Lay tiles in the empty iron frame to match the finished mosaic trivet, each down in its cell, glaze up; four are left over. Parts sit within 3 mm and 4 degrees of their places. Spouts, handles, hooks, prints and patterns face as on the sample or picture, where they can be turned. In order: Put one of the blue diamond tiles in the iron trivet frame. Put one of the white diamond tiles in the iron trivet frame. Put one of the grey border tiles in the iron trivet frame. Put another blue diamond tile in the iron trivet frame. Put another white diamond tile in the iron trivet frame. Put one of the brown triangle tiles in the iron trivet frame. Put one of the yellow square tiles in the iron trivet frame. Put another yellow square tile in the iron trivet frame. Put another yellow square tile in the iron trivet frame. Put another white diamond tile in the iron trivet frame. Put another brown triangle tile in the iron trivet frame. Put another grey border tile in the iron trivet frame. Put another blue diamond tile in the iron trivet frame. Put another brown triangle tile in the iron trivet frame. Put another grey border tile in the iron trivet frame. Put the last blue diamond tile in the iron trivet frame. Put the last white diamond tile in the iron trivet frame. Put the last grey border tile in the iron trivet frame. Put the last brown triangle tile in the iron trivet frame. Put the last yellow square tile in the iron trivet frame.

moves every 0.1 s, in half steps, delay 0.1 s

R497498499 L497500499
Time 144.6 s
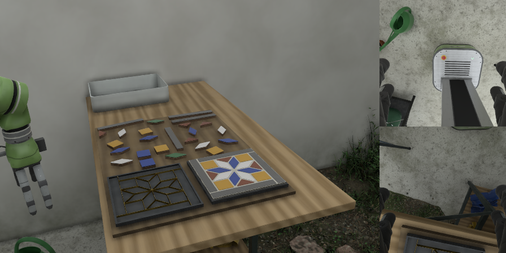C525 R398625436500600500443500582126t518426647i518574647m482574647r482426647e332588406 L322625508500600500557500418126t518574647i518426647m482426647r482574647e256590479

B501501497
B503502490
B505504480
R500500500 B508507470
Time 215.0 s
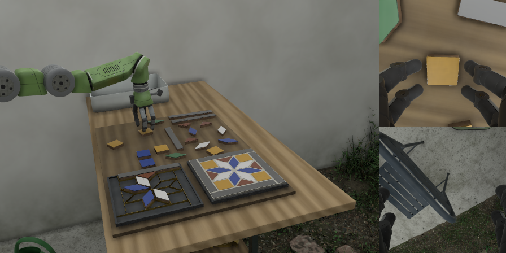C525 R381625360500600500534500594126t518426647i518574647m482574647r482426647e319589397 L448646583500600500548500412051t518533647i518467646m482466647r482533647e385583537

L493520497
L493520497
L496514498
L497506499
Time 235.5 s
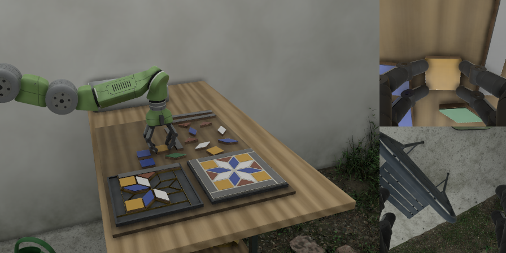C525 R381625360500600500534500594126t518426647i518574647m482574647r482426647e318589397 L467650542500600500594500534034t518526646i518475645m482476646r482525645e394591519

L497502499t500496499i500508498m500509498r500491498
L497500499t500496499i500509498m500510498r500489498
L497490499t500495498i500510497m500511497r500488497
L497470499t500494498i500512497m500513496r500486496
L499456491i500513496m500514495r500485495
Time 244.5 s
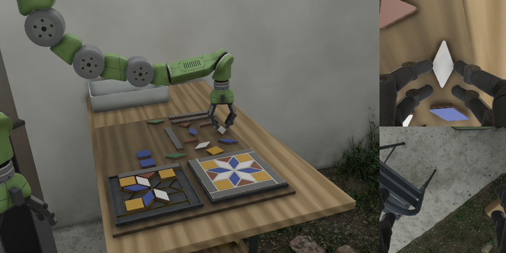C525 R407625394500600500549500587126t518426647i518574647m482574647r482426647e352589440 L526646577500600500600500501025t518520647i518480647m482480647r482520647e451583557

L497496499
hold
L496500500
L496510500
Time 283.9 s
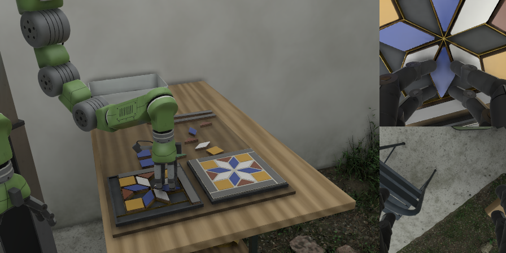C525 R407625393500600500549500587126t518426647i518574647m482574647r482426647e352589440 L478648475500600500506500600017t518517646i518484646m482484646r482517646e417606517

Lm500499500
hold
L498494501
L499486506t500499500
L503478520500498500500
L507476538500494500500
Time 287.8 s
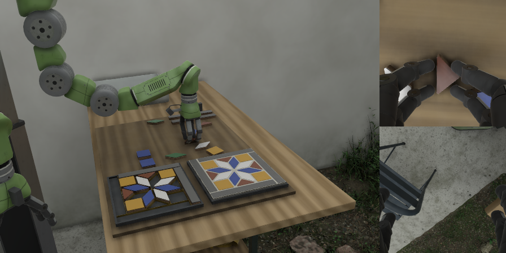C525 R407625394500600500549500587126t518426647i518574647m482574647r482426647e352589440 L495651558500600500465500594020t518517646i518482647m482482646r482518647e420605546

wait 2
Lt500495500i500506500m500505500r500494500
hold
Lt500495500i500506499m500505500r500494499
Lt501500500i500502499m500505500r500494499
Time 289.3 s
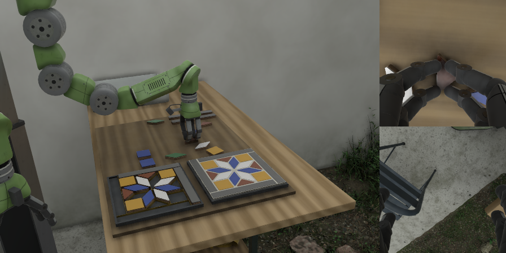C525 R407625394500600500549500587126t518426647i518574647m482574647r482426647e352590440 L495651558500600500465500594003t519510645i518490645m482490645r482510646e420603546

L497500499i500511496
L498488501
L498468501
L496456490
L491460475
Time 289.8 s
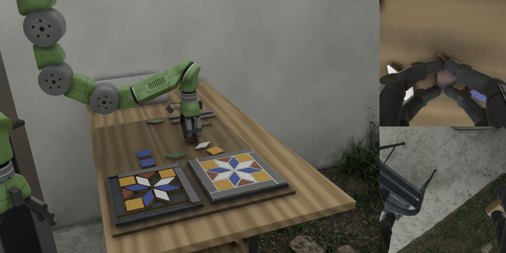C525 R407625394500600500549500587126t518426647i518574647m482574647r482426647e352590440 L495646558500600500465500594003t519510646i518491646m482491645r482510646e421601546

L486470450
L479480421500502500500
L476488404
L476494400
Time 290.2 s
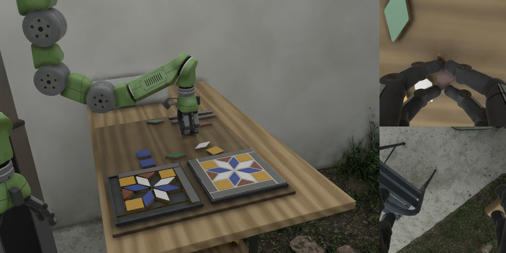C525 R407625394500600500549500587126t518426647i518574647m482574647r482426647e352590440 L492641548500600500466500594003t519509646i518491646m482491645r482510646e418601542

L476498400
L476498400
L474498401
L475500403498502501500
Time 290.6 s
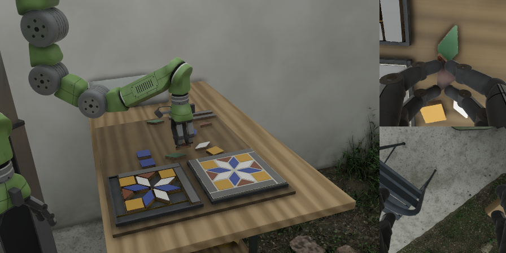C525 R407625393500600500549500587126t518426647i518574647m482574647r482426647e352590440 L488641526500600501466499594003t519509646i518491646m482491645r482510646e415602536

L475500403
L476498400
L476498400
L475498403
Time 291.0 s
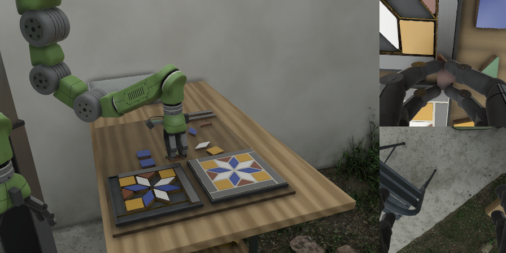C525 R407625394500600500549500587126t518426647i518574647m482574647r482426647e352590440 L483641505500600501467499594003t519509646i518491646m482491645r482510646e414603529

L475498403
L475498403
L477500401
L477502401498502501500
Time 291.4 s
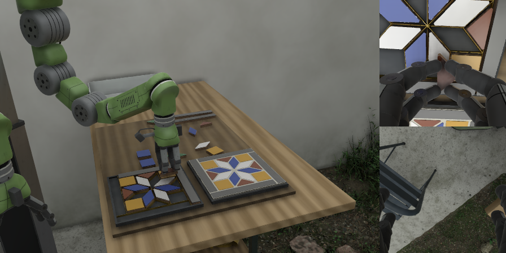C525 R407625393500600500549500587126t518426647i518574647m482574647r482426647e352590440 L477641481500600501467499594003t519509646i518491646m482491645r482510646e416603518

L477504406
L478506415
L481508432
L488506454
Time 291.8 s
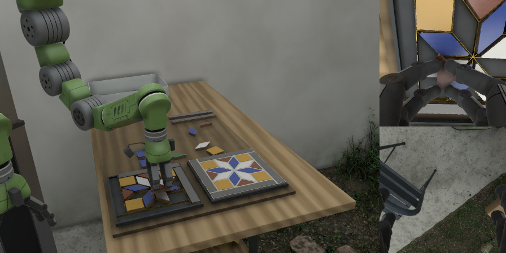C525 R407625393500600500549500587126t518426647i518574647m482574647r482426647e352590440 L473642463499600501467499595003t519509646i518491646m482491645r482510646e418603511

L493502476
L496500493
hold
L499498503499502498500
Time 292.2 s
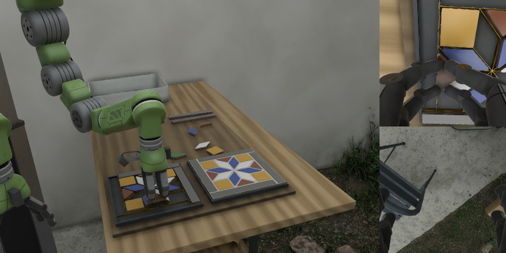C525 R407625393500600500549500587126t518426647i518574647m482574647r482426647e352590440 L471643456500600500467499595003t519509646i518491646m482491645r482510646e418602507

hold
L499498503
L500502504500506500500
L500508504500516500500
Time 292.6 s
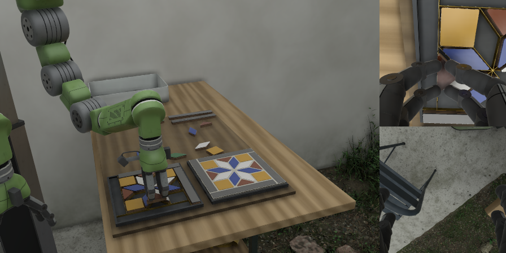C525 R407625393500600500549500587126t518426647i518574647m482574647r482426647e352590440 L471643456500600500468500595003t519509646i518491646m482491645r482510646e418603507

L499512506500520500500
L498514504500516500500
L499514503
L498510501
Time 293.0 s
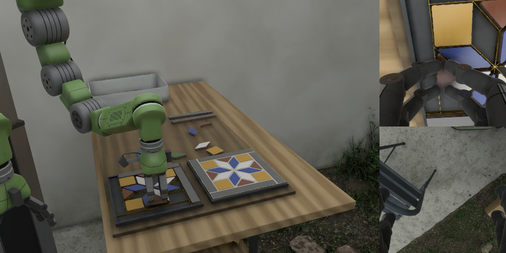C525 R407625393500600500549500587126t518426647i518574647m482574647r482426647e352590440 L472646457500600500480500598003t519509646i518491646m482491645r482510646e417603508

L499506503
hold
hold
L497498502500494500500
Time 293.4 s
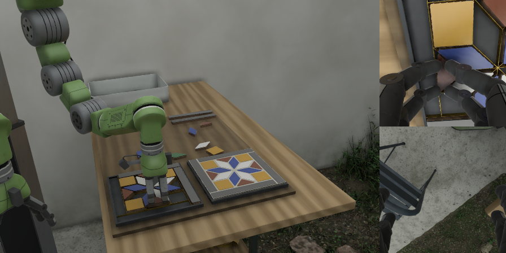C525 R407625393500600500549500587126t518426647i518574647m482574647r482426647e352590440 L472647457500600500480500598003t519509646i518491646m482491645r482510646e417604508

L497496502500488500500
L497496502500490500500
L497498502
L498502501
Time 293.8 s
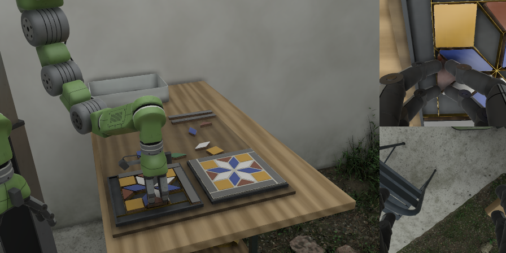C525 R407625393500600500549500587126t518426647i518574647m482574647r482426647e352590440 L472647457500600500474500597003t519510646i518491646m482491645r482510646e417604508

L498506501
hold
hold
hold
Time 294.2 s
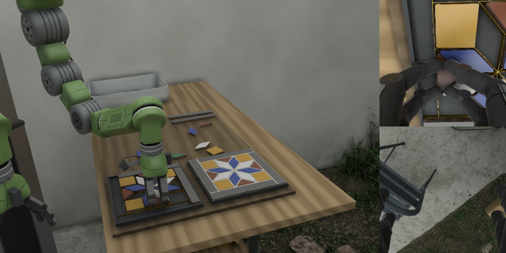C525 R407625393500600500549500587126t518426647i518574647m482574647r482426647e352590440 L472648457500600500474500597003t519509646i518491646m482491645r482510646e417604508

L497502502
Li500510495
Lt499498498i500505497m500505497r500494496
Lt499506500i500495500m500495500r500504499
Lt499512501i500488501m500488501r500511500
Lt500512502i500487502m500487502r500512502
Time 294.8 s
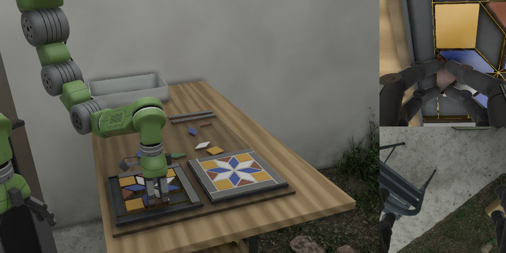C525 R407625393500600500549500587126t518426647i518574647m482574647r482426647e352590440 L471648457500600500474500597007t518512645i518489645m482489645r482511645e417604508

Lt500510501i500491501r500512501
Lt500507501r500509501
Lt500505501i500499500m500499500r500507501
Lt500504501r500505501
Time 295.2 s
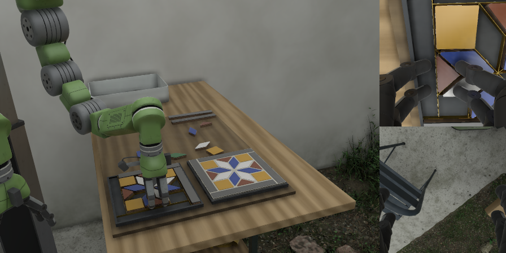C525 R407625393500600500549500587126t518426647i518574647m482574647r482426647e352590440 L471648456500600500474500597029t518523646i518478647m482478647r482523646e417604508

hold
L500500504t500502501r500503501
L500494504
L500488507r500501501
L501480521t500498500r500498500
L504476540t500497499r500496500
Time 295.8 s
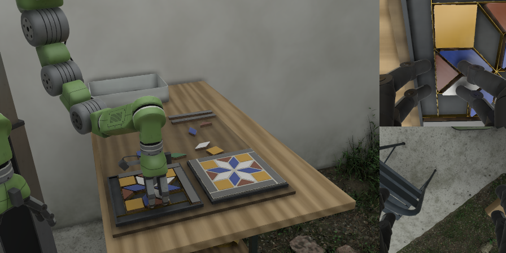C525 R407625393500600500549500587126t518426647i518574647m482574647r482426647e352590440 L471647457500600500474500597032t518525647i518478647m482478647r482526647e417604508

L508478570
L510486597
L511492609t500499500
L512498610
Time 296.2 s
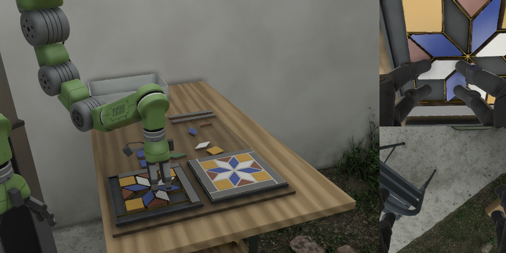C525 R407625393500600500549500587126t518426647i518574647m482574647r482426647e352590440 L473643470500600500474500597029t518523646i518478647m482478647r482522647e415605516

L513500609
L513500609
L513498609
L513500609
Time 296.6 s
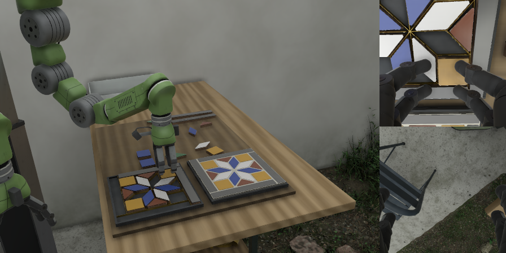C525 R407625393500600500549500587126t518426647i518574647m482574647r482426647e352590440 L476643494500600499474501597028t518522647i518478647m482478647r482522647e411606526

L513500609
L512500608
L511500609
L511500609
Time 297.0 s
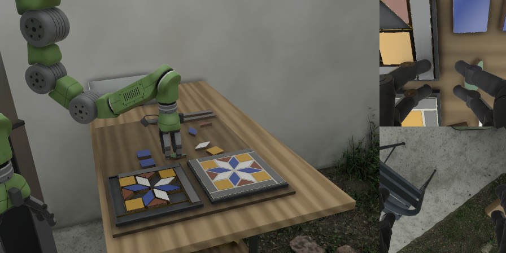C525 R407625393500600500549500587126t518426647i518574647m482574647r482426647e352590440 L479642517500600499474501597028t518522647i518478647m482478647r482522647e408606534

L512498608
L512500608
L512498608
L512498608
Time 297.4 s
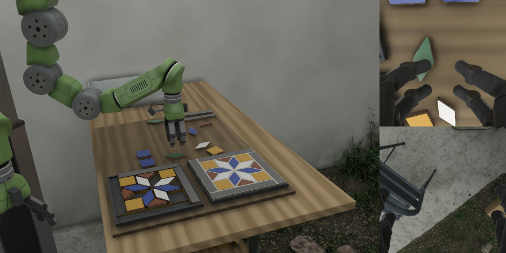C525 R407625394500600500549500587126t518426647i518574647m482574647r482426647e352590440 L482643540500600499474501597028t518522647i518478647m482478647r482522647e409605540

L512498608
L511500609
L511498609
L511498606
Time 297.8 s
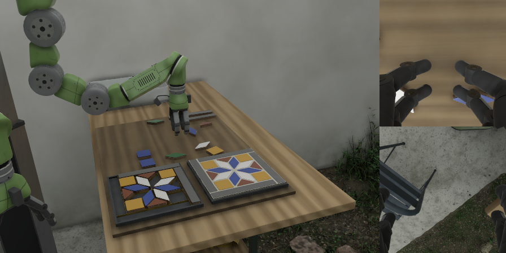C525 R407625394500600500549500587126t518426647i518574647m482574647r482426647e352590440 L484643563500600499474501597028t518522647i518478647m482478647r482522647e413603547

L512498608
L512498608
L511496606
L511498606
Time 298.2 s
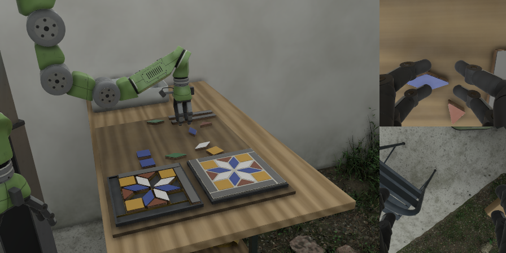C525 R407625394500600500549500587126t518426647i518574647m482574647r482426647e352590440 L487643586499600499474501597028t518522647i518478647m482478647r482522647e420600556

L511502606
L510506604
L510510597
L509512586
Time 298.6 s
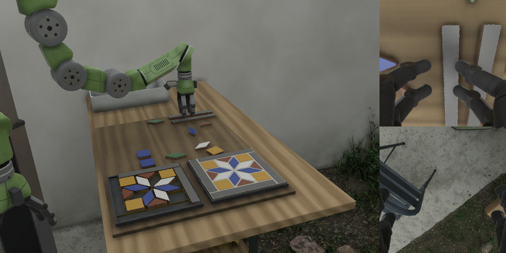C525 R407625394500600500549500587126t518426647i518574647m482574647r482426647e352590440 L490644609499600499474501597028t518522647i518478647m482478647r482522647e427595568

L506510562503502498500
L504508537
L501504516
L499498503
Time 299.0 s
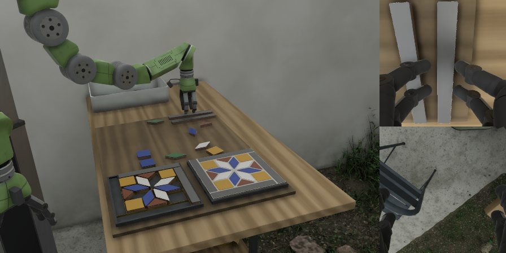C525 R407625394500600500549500587126t518426647i518574647m482574647r482426647e352590440 L492647623499600500475500597028t518522647i518478647m482478647r482522647e431591576

hold
hold
hold
hold
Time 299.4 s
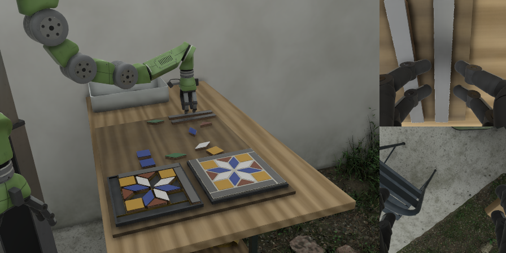C525 R407625394500600500549500587126t518426647i518574647m482574647r482426647e352590440 L492647624500600500475500597028t518522647i518478647m482478647r482522647e431591577

hold
L498498497
hold
hold
hold
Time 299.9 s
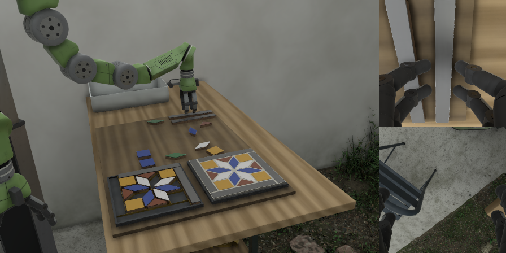C525 R407625394500600500549500587126t518426647i518574647m482574647r482426647e352590440 L492647624500600500475499597028t518522647i518478647m482478647r482522647e431591576

L496508500499498498500
L493518500
L493520500
L497514499500500500500
L497508499
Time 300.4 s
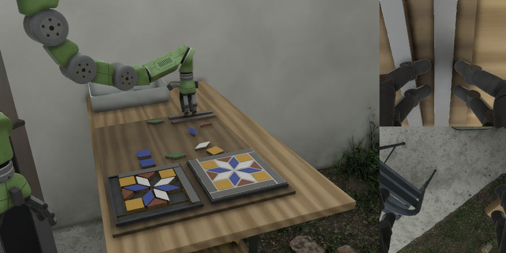C525 R407625394500600500549500587126t518426647i518574647m482574647r482426647e352590440 L491650624500600500474500597028t518522647i518478647m482478647r482522647e431593576

L497502499
hold
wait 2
Lt500497500i500503500m500503500r500496500
Lt500495500i500505500m500505500r500494500
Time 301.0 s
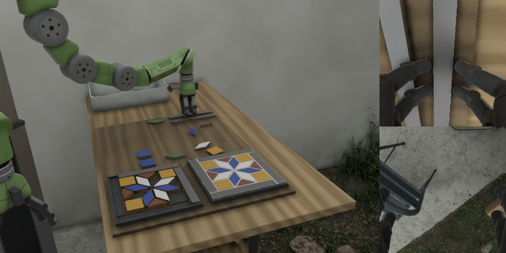C525 R407625394500600500549500587126t518426647i518574647m482574647r482426647e352590440 L491651624500600500474500597028t518522647i518478647m482478647r482522647e431593576

Lt500495500i500505500r500494500
Lt500495500i500505500m500505500r500494500
Lt500498499i500503499m500503499r500496498
Lt500495498i500509497m500509497r500490496
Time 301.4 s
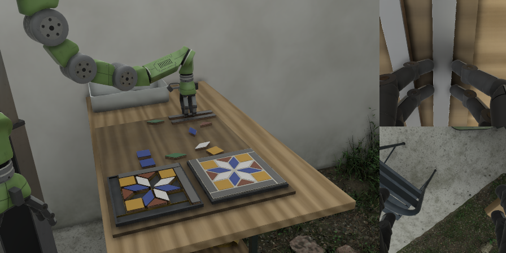C525 R407625394500600500549500587126t518426647i518574647m482574647r482426647e352590440 L492651624500600500474500597020t518517647i518481647m482481647r482517648e431593576

Li500509496
Lt500495498r500492497
hold
Li500506498
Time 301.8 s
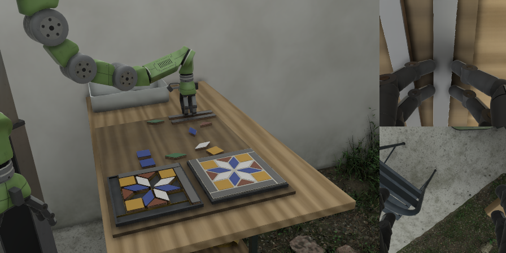C525 R407625394500600500549500587126t518426647i518574647m482574647r482426647e352590440 L492651624500600500474500597016t518516646i518485645m482484646r482515646e431593576

L497502499t500496499i500505499m500506498r500493498
Lt500497499i500507498m500507497r500492497
L497496499t500497499i500508498m500508497r500491497
L497480499t500497499i500509497m500509497r500489496
L498460497t500496498i500510496m500511496r500488495
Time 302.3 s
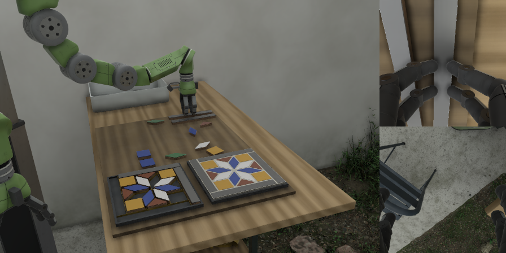C525 R407625394500600500549500587126t518426647i518574647m482574647r482426647e352590440 L492650624500600500474500597009t518512645i518486645m482486645r482514646e431592576

L498454482500506500500t500494497i500511495m500512495r500486494
L499460461500514500500i500512495m500513495r500485494
L501472429500520500500
L505482405500524500500
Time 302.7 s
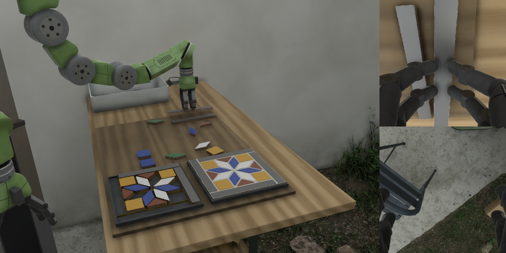C525 R407625394500600500549500587126t518426647i518574647m482574647r482426647e352590440 L492643620500600500479500598009t518512645i518487645m482486645r482514646e430591574

L502492393500528500500
L498496391500528500500
L494498391498528501500
L492498392498528501500
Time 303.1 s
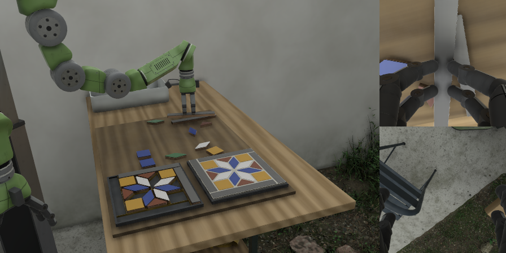C525 R407625394500600500549500587126t518426647i518574647m482574647r482426647e352590440 L493641599501600501498499600009t518512645i518487645m482487646r482514646e426596563

L489498394498526501500
L486498393498526501500
L483498393498528501500
L480500392498528501500
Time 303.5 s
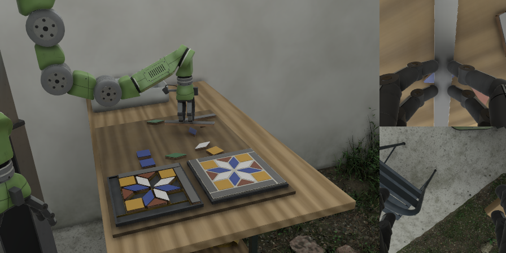C525 R407625394500600500549500587126t518426647i518574647m482574647r482426647e352590440 L491641576500600500518500598009t518512645i518487645m482487646r482514646e420599552

L477500394500526500500
L475498395500526500500
L472498397498528501500
L469498397498528501500
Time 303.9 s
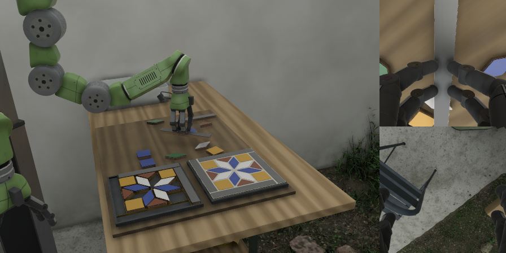C525 R407625394500600500549500587126t518426647i518574647m482574647r482426647e352590440 L487641553500600501537499593009t518512645i518487645m482487646r482514646e413601543

L466498399498526501500
L464498400497526499500
L458500401498526501500
L456498402498526501500
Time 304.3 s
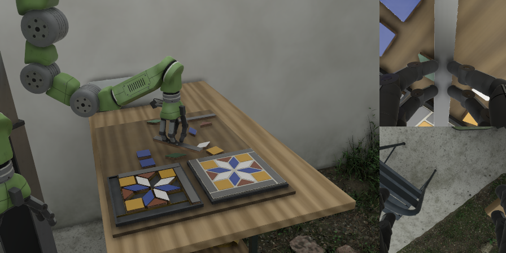C525 R407625394500600500549500587126t518426647i518574647m482574647r482426647e352590440 L479641529500600501557499582009t518512645i518487645m482487646r482514646e405602536

L453498405498528501500
L449500407498528501500
L446498409497526499500
L443498411497526499500
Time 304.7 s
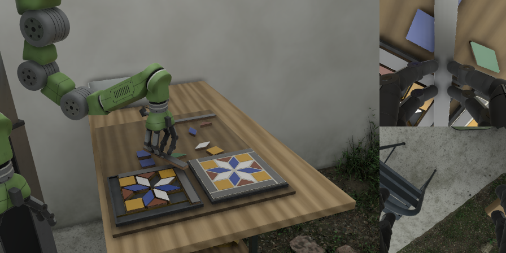C525 R407625393500600500549500587126t518426647i518574647m482574647r482426647e352590440 L470641510500600501571499571009t518512645i518487645m482487646r482514646e401602534

L438498414498526501500
L434500416498528501500
L432500417498528501500
L428504422498526501500
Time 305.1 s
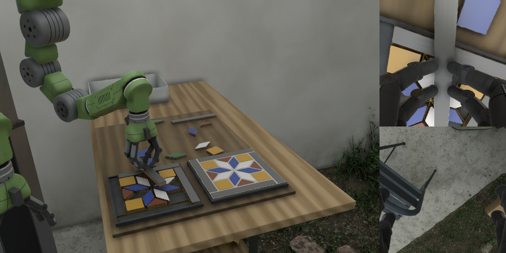C525 R407625393500600500549500587126t518426647i518574647m482574647r482426647e352590440 L457641492501600500583499555009t518512645i518487645m482487646r482514646e396603531

L431508430498526501500
L438510442498526501500
L453508458498520501500
L468504475498514501500
